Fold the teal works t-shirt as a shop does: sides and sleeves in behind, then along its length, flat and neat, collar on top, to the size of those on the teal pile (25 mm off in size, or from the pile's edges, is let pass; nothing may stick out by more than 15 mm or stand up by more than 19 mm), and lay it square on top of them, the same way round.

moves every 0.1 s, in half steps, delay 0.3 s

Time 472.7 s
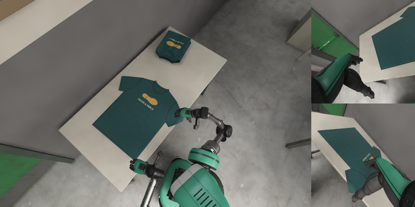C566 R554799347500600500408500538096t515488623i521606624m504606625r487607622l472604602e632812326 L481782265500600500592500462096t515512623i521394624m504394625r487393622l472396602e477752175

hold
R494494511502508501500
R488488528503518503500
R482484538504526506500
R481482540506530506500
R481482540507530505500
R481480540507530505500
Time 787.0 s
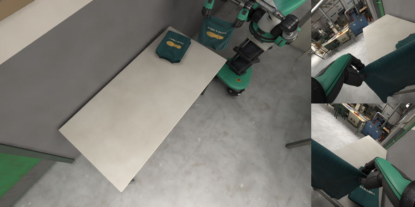C566 R619767575503599487453490412004t516539624i522559626m504558626r488550622l472553609e671774653 L673766547484599496547511588003t516458622i521438626m504440625r488447622l472444609e755732513

hold
hold
hold
hold
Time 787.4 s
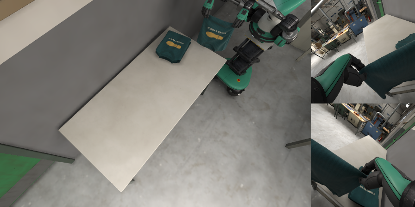C566 R619767575503599487453489412004t516539624i522559626m504558626r488550622l472553609e671774653 L673766547484599496547511588003t516458622i521438626m504440625r488447622l472444609e755732513

hold
hold
hold
hold
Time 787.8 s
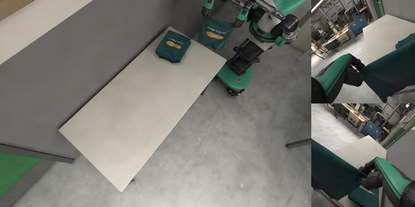C566 R619767576503599487453489412004t516539624i522559626m504558626r488550622l472553609e671774653 L673766547484599496547511588003t516458622i521438626m504440625r488447622l472444609e755732513

hold
hold
hold
hold
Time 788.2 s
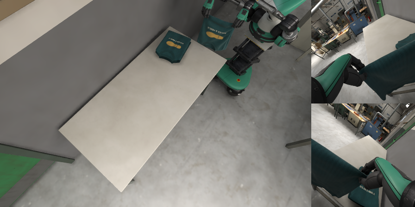C566 R619767575503599487453489412004t516539624i522559626m504558626r488550622l472553609e671774653 L673766547484599496547511588003t516458622i521438626m504440625r488447622l472444609e755732513

hold
hold
hold
hold
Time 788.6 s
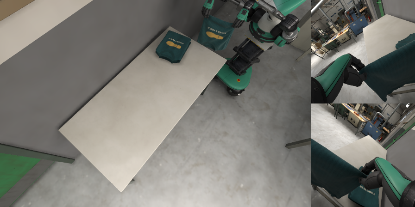C566 R619767575503599487453489412004t516539624i522559626m504558626r488550622l472553609e671774653 L673766547484599496547511588003t516458622i521438626m504440625r488447622l472444609e755732513

hold
hold
hold
hold
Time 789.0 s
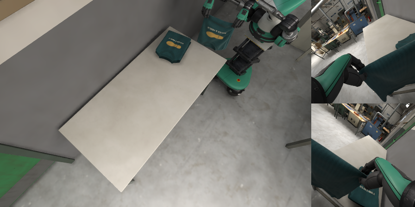C566 R619767575503599487453489412004t516539624i522559626m504558626r488550622l472553609e671774653 L673766547484599496547511588003t516458622i521438626m504440625r488447622l472444609e755732513

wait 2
R499498497 L499498497
R496498492497500501500 L496498492497500501500
R491496488497502503500 L491498488497502503500
R490496488497502503500 L490496486497502503500
R488496485495502502500 L487494483495502502500
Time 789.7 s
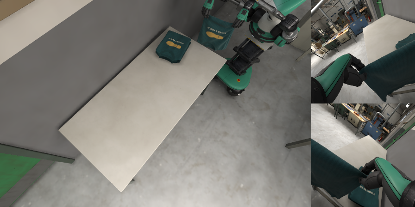C566 R619767575502599486453489412004t516539624i522559626m504558626r488550622l472553609e671773653 L672766547484599496547511588003t516458622i521438626m504440625r488447622l472444609e755732513

R487496483495502502500 L486494480495502502500
R484494479494502504500 L484496479495502502500e493508491
R483494477494502504500 L483496477494502504500e488516485
R482494474494504504500 L482496474492502504500
